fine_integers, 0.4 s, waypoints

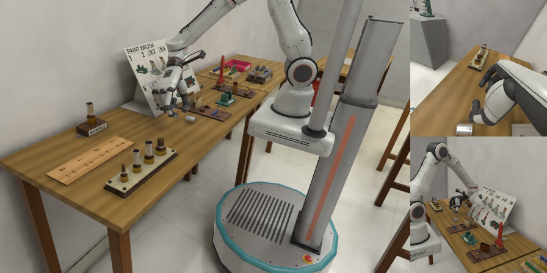R 424 309 60, -36 5 -93, 1 100 5, 25, tips 24 34 155, 24 99 156, 9 62 105, -14 57 93, -30 56 84. Base. Camera -83 1166 535, 36 -79 -49, -89 -45 8
42353,30852,6035,16,-27696,-729,2496,2367,3411,15464,2402,9884,15645,872,6191,10518,-1391,5737,9347,-3011,5576,8433,0,0,0

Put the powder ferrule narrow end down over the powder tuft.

42510,23756,3513,2982,-28224,347,2445,2370,3451,15468,2405,9890,15641,874,6198,10445,-1394,5738,9267,-3046,5589,8397,7,15,0
